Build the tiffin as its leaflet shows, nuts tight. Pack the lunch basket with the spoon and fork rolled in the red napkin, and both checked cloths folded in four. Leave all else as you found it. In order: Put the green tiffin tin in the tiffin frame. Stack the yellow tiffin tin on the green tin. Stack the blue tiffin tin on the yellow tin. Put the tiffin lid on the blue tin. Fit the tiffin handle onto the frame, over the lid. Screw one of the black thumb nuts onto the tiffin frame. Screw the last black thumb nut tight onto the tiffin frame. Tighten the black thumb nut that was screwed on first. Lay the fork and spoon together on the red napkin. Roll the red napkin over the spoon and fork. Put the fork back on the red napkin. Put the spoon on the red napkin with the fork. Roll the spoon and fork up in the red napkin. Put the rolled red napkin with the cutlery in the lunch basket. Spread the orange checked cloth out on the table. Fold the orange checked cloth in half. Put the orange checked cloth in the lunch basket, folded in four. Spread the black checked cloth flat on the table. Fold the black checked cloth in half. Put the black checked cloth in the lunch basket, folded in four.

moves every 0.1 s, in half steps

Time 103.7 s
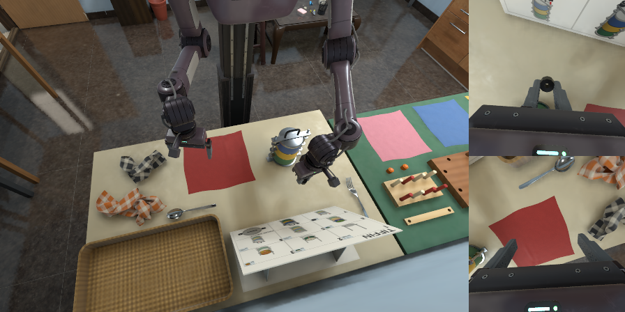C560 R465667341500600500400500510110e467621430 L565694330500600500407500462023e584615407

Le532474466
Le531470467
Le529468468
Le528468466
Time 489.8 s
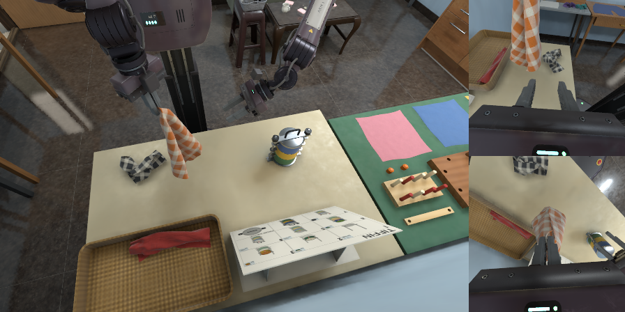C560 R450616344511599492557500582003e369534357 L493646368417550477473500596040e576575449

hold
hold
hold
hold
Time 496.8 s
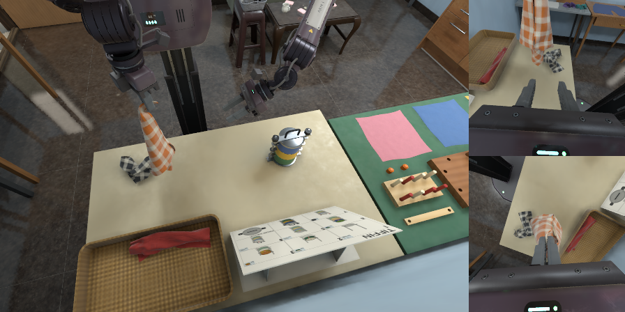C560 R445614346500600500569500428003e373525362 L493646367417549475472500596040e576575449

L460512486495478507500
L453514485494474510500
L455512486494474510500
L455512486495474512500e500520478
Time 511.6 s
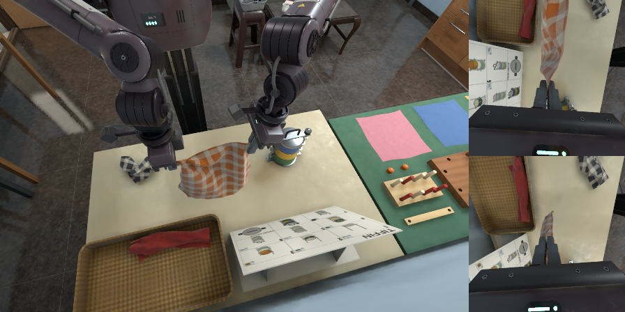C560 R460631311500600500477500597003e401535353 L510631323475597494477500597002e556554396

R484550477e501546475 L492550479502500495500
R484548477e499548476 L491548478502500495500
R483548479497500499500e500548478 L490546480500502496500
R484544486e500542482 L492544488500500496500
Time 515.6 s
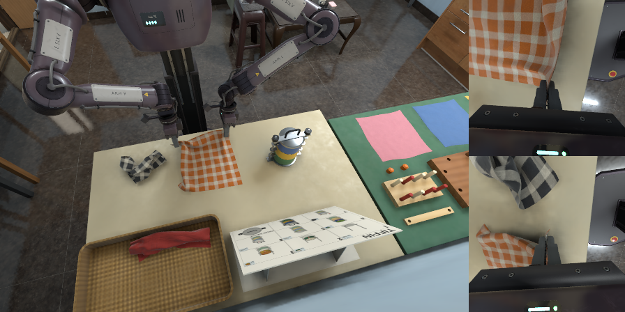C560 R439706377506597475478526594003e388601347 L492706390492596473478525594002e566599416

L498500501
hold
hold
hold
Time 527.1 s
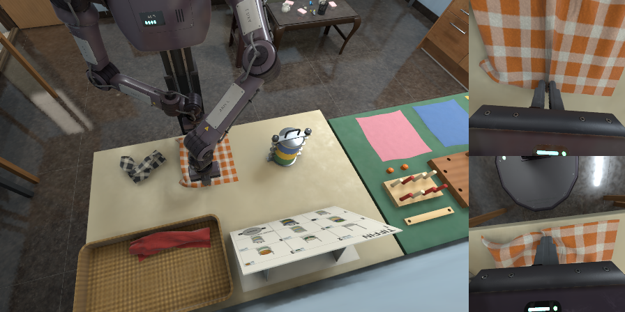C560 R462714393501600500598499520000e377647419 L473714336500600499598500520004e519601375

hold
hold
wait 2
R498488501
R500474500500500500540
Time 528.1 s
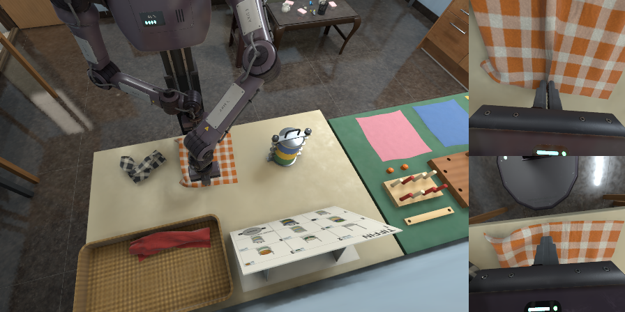C560 R462711392500600499598500520000e378647420 L473714336500600499598500520002e519601375

R501510502500500500540
R500520500500500500540
R500520500500500500540
R499514503500500500534
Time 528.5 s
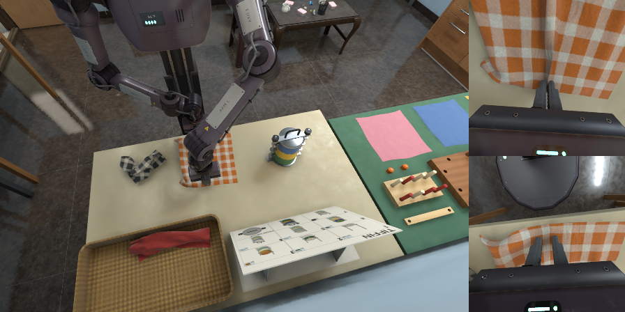C560 R462714392500600500598500520025e378647419 L473714336500600499598500520002e519601375

hold
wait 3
R498504501500500500494
hold
hold
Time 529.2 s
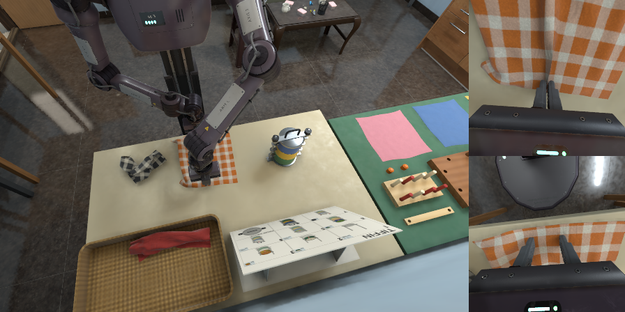C560 R462714392500600500598500520044e378647419 L473714336500600499598500520002e519601375

hold
hold
hold
R498504501500500500496
hold
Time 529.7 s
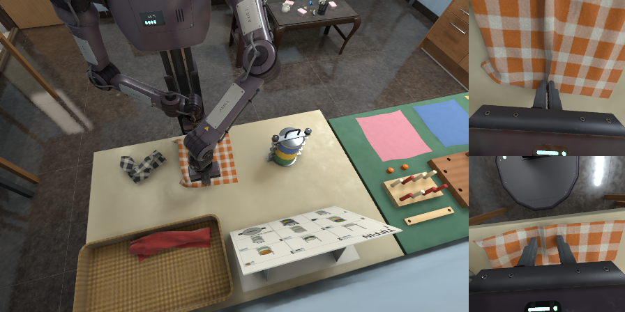C560 R462714392500600500598500520034e378647419 L473714336500600499598500520002e519601375

hold
hold
R501504502500500500495
hold
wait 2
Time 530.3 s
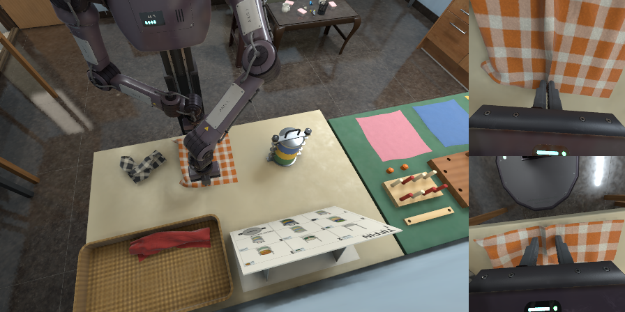C560 R462714392500600500598500520029e378647419 L473714336500600499598500520002e519601375

R498504501500500500495
hold
hold
hold
R499504503499500498496
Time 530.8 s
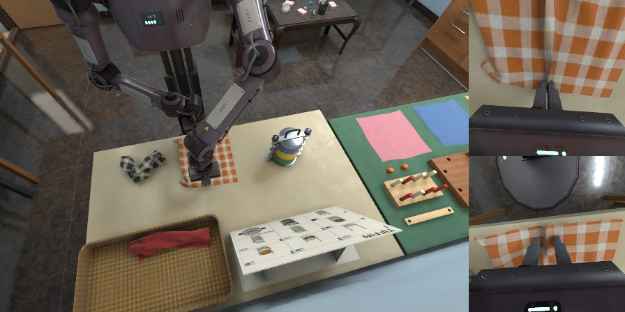C560 R462714392500600500598500520024e378647419 L473714336500600499598500520002e519601375

hold
hold
hold
R499504503500500500495
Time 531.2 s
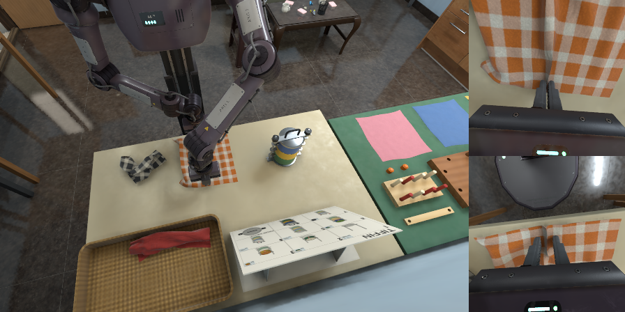C560 R462714392501600500598499520021e378647419 L473714336500600499598500520002e519601375

hold
hold
hold
R498504501500500500495
hold
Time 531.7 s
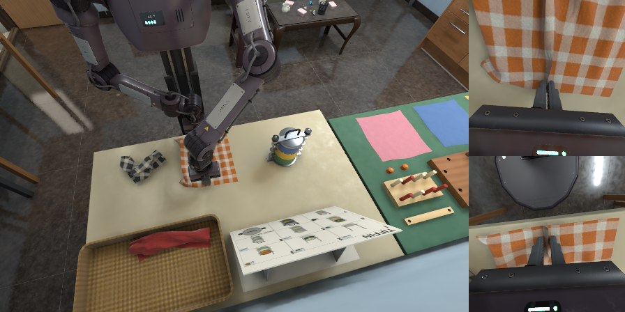C560 R462714392501600500598499520011e378647419 L473714336500600499598500520002e519601375

hold
hold
R499504503500500500496
hold
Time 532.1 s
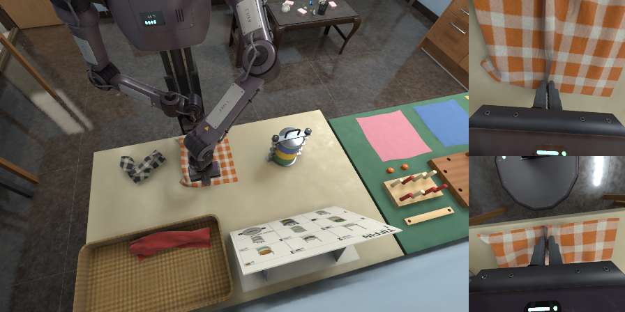C560 R462714392501600500598499520006e378647419 L473714336500600499598500520002e519601375

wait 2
R500504500500500500495
hold
R498504501
hold
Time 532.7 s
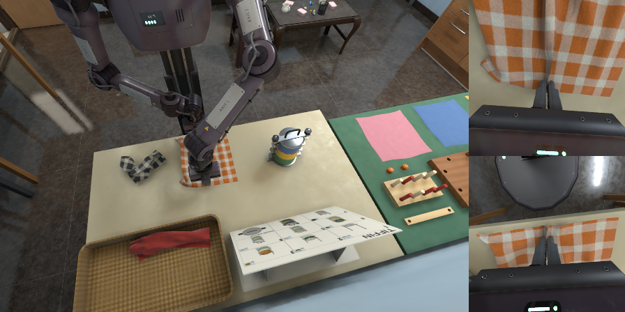C560 R462714392501600500598499520002e378647419 L473714336500600499598500520002e519601375

hold
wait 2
Re498500505
hold
R499504503e496498506
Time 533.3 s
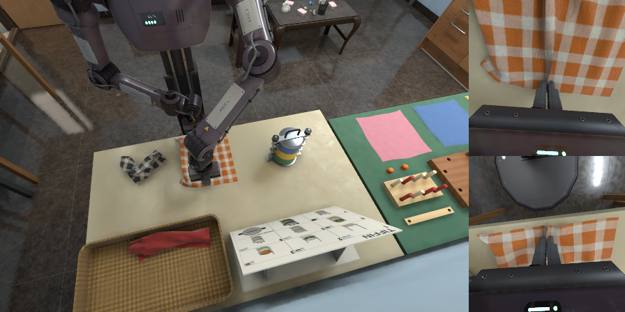C560 R462714392501600500598499520002e377647420 L473714336500600499598500520002e519601375

Re497498508
R499502503 L501502502
R499492503 L504492503
R498482501 L504480503
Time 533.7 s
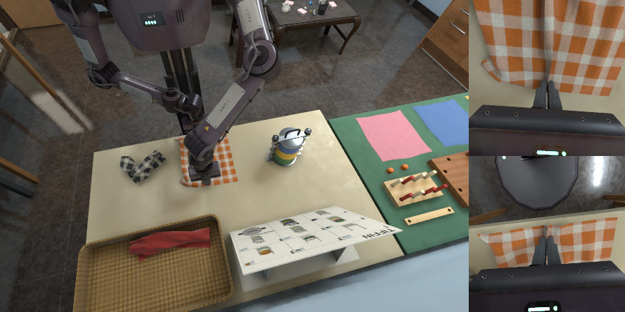C560 R462713392501600500598499520002e377647421 L474713336500600499598500520002e519601375

R499474503 L501472502
R499472503 L499470503e505478493
R499474503 L501470502
R499474503 L501470502
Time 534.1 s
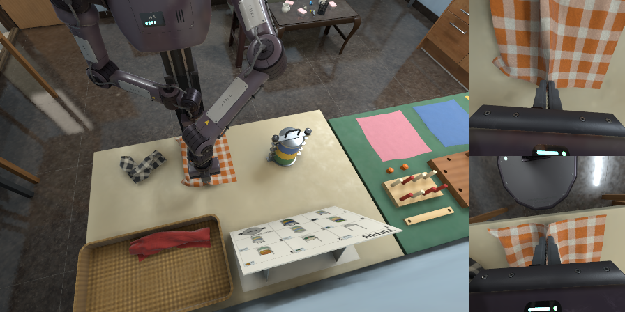C560 R462708392501600500598499520002e376647422 L474707336500600499598500520002e522596374

R501474502 L501470502
R501472502e501500497 L503470501
R507468501e505500493 L509468500500498500500
R511464499498498501500 L517464498
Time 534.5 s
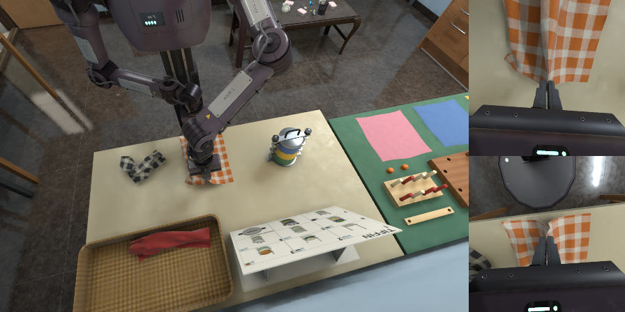C560 R463701392501600500598499520002e377647422 L475700336500600499598500521002e525592374

R516460497 L519460497
R520458495500498500500 L521460497500498500500
R521456497 L521462497
R521456497 L519462497
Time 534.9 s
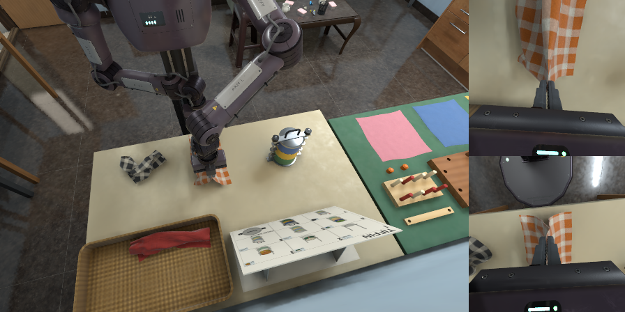C560 R467691391501600500598500522002e381648420 L480692334500600499598500522002e530587375

R520456495500498500500 L519460497500498500500
R520456495 L521462497
R521458497500498500500 L519462497
R523462497 L519462497502498499500
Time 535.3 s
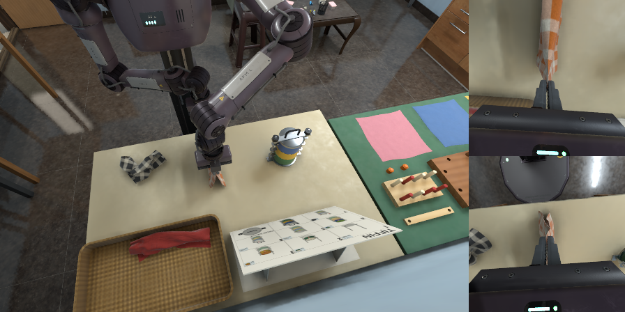C560 R472682389500600500597500523002e388648419 L484683333500600499597500523002e535582376

R525468497 L523466497
R526472498 L530472498500500500500
R529476499 L532474497
R529476499 L530474498
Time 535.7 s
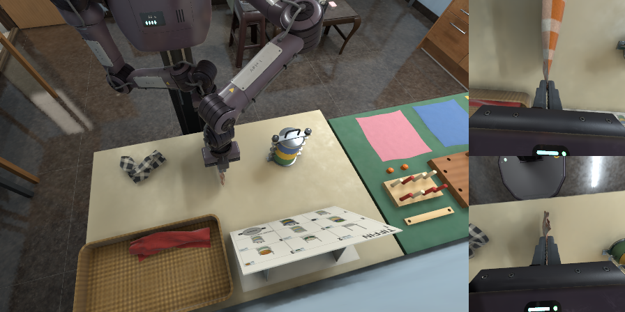C560 R478676388500600500597500523002e395648416 L491677332500600499597500523002e540578378

R529476499 L530474498
R528476497 L530472498
R528476497 L530474498
R526478498 L529474499
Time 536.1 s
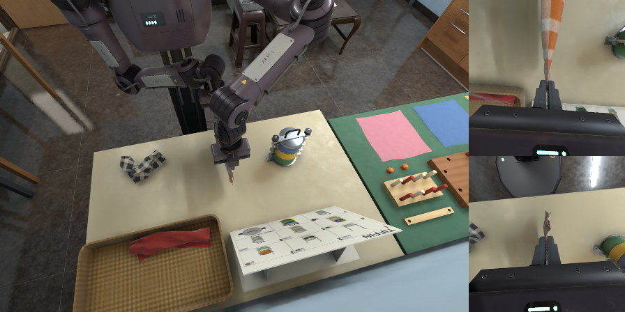C560 R485671388500600500597500523002e403647414 L498671332500600499597500523002e545575381

R515484499 L518482500
hold
hold
R496500502
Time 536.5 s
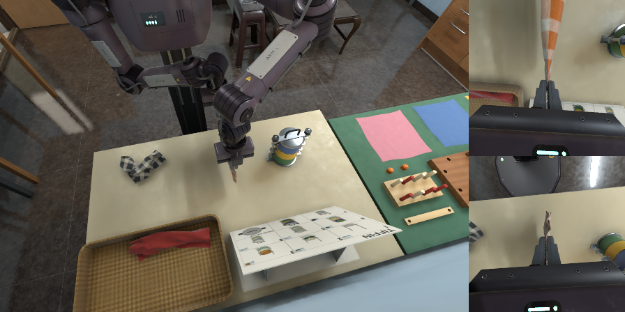C560 R486670387500600500597500523002e406647414 L500670331500600499597500523002e546574382

hold
hold
hold
hold
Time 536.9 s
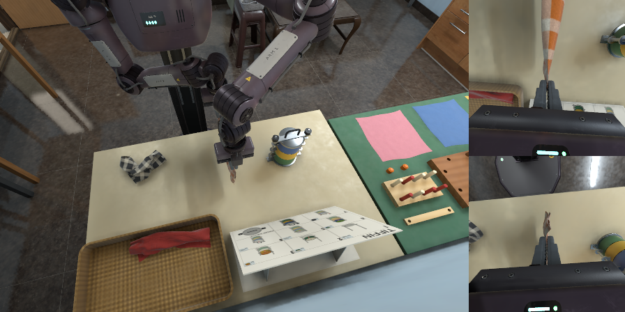C560 R487670388500600500597500523002e406647414 L500670331500600499597500523002e546574382

hold
hold
hold
hold
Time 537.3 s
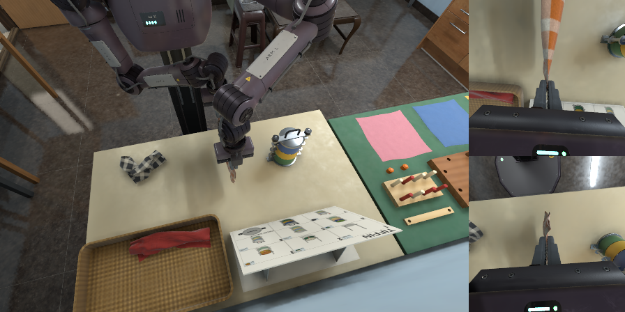C560 R487670388500600500597500523002e406647414 L500670331500600499597500523002e546574382

hold
hold
hold
hold
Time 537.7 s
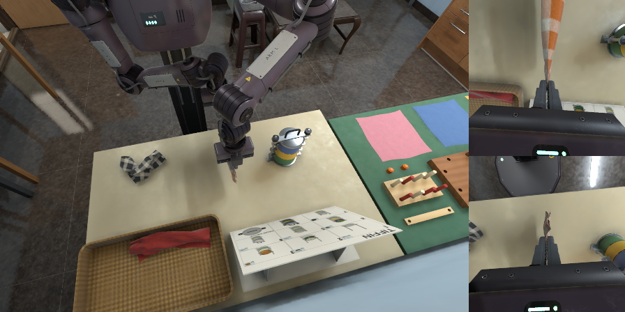C560 R487670388500600500597500523002e406647414 L500670331500600499597500523002e546574382

hold
hold
hold
hold
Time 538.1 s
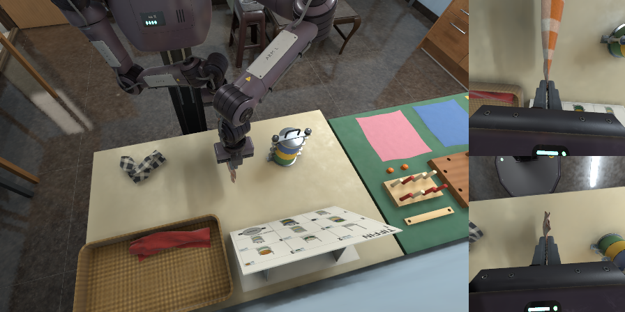C560 R487670388500600500597500523002e406647414 L500670331500600499597500523002e546574382

hold
hold
hold
R496512504500494500500 L508512507500494500500
R495526507500486500500 L520526513500486500500
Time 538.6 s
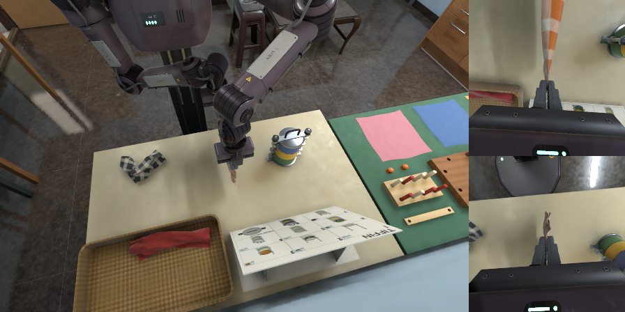C560 R486671388500600500597500525002e405647414 L501671332500600499597500525002e546574383

R495532507500484500500 L524532517500484500500
R493532508500484500500 L524530517500484500500
R493532508500486500500 L523530515500486500500
R492530506499486498500 L520530513500486500500
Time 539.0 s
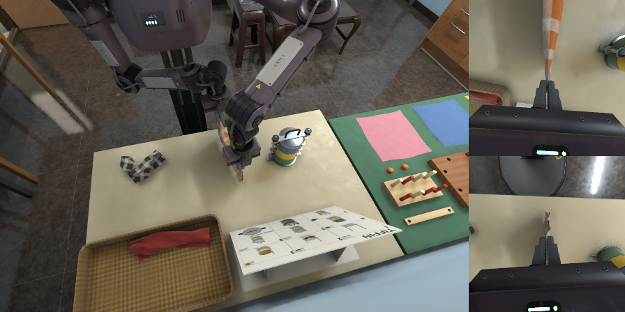C560 R486678389500600500593500536002e402648416 L507678335500600500593500536002e550578386

R485528501 L504528503499490498500
R479524495501498497500 L485524496
R476522492 L476522492501500497500e471508477
R474522493 L474522493
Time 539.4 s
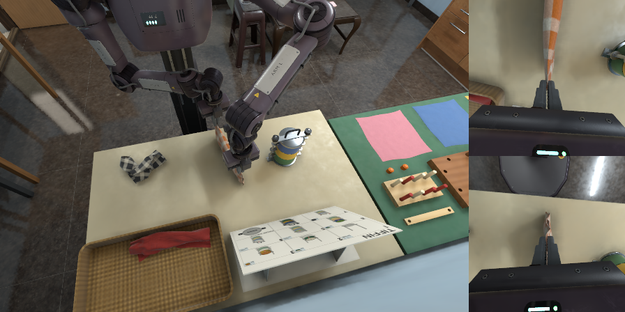C560 R482684388501600500592499539002e398648418 L505685335501600500592499540002e547581384

R476522492501498497500 L475520490501500497500
R476524492 L476522492
R473524491501500497500 L475524490499500498500
R471526490 L472524489499500498500
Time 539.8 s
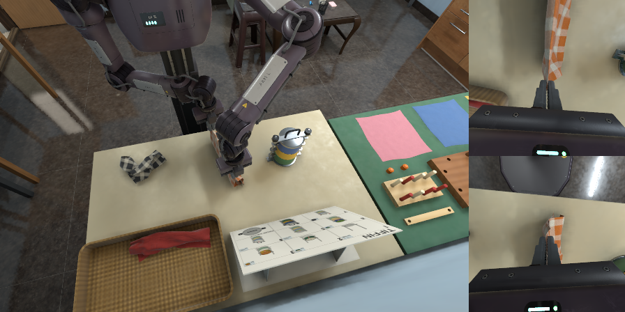C560 R477690386503600501592497540002e392648420 L500690332502600501592497540002e541584380

R470526488 L469524491501500497500
R470526488501500497500 L468526489501500497500
R470526488 L470526488501500497500
R471526490501500497500 L470524488
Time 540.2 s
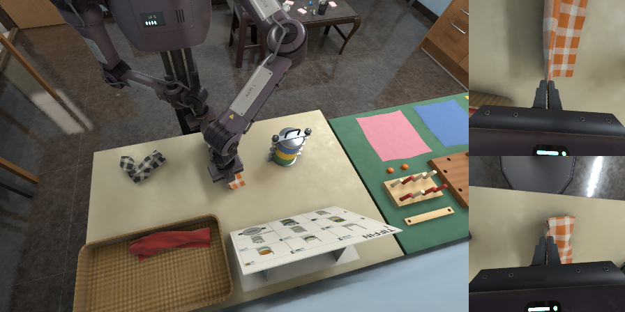C560 R470696383504600502592495540002e388648423 L494696329504600502592495540002e532589376

R471526490 L471526490499500498500
R471528490499500498500 L471526490498500496500
R471528490501500497500 L471526490
R471526490501500497500 L471526490501500497500
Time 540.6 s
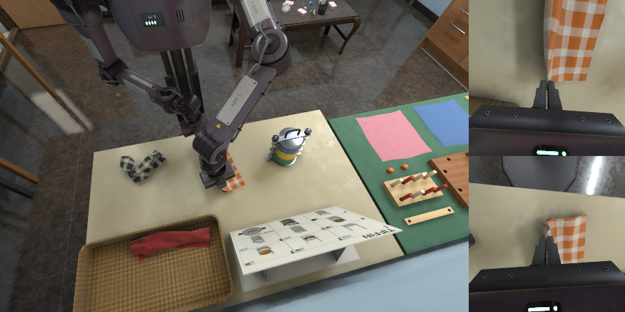C560 R464702380506600503592493540002e384647427 L487702326506600501592494540002e523593373

R473522491 L473522491
R473520491 L475518490
R476518492 L478516491
R478518491501500497500 L479516493499500498500
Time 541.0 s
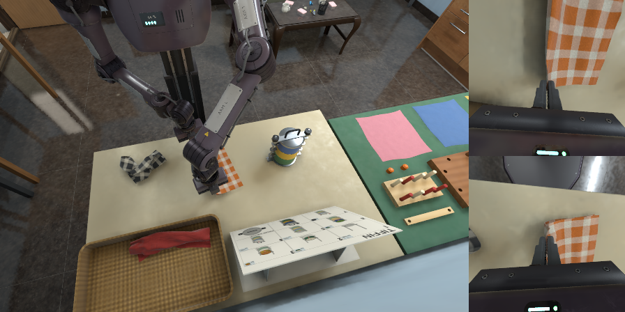C560 R458707378507600502592493539002e381647429 L481707324507600502591493540002e514597372

R476518492 L476516492
R476518492 L476518492
R476518492 L476518492501500497500
R479516493 L479516493
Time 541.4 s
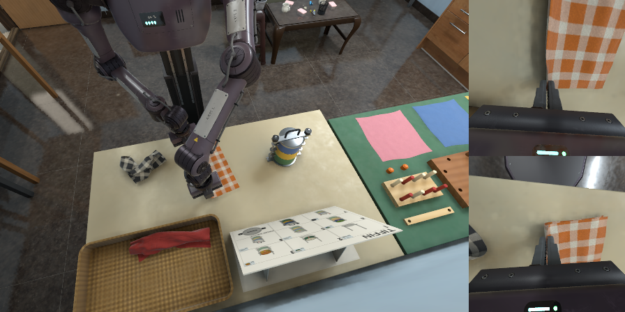C560 R453711376508600503591491539002e380646432 L476712322508600503591491540002e502601373

R487510495 L487508495
hold
hold
hold
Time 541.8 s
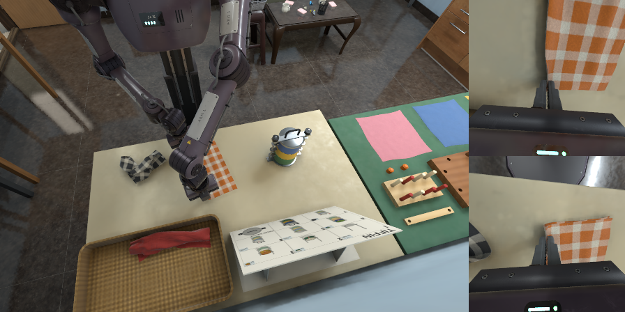C560 R451713375508600503591491539002e380646432 L474713321509600503591491540002e498603373

hold
hold
R501498502 L502498504
hold
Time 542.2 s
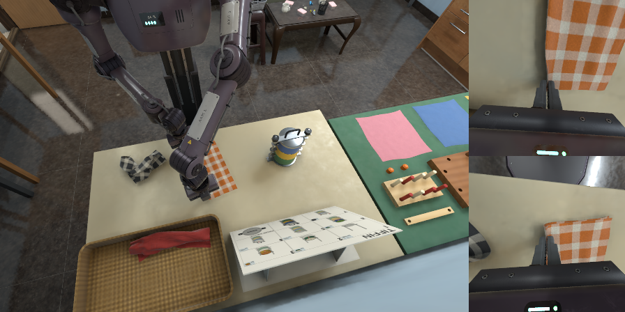C560 R451713375508600503591492539002e380646432 L474713321509600503591491540002e498603373

hold
L502498504
hold
hold
R501500502500500500514 L502498504501500502514
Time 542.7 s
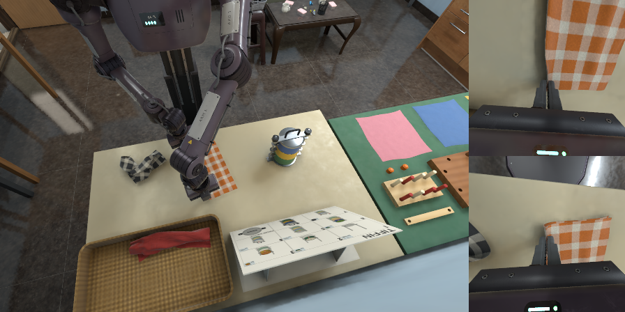C560 R451713375508600503591492539002e380646432 L475713321509600503591491540002e498603373

hold
hold
L499496503
hold
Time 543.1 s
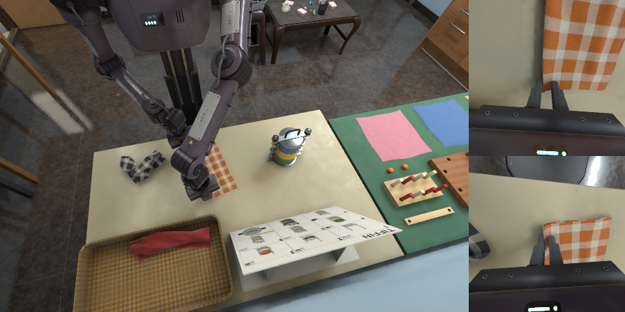C560 R451713375508600503591491539015e380646432 L475713321508600503591491540016e499603373

hold
hold
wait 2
Le495514507
Le496522511
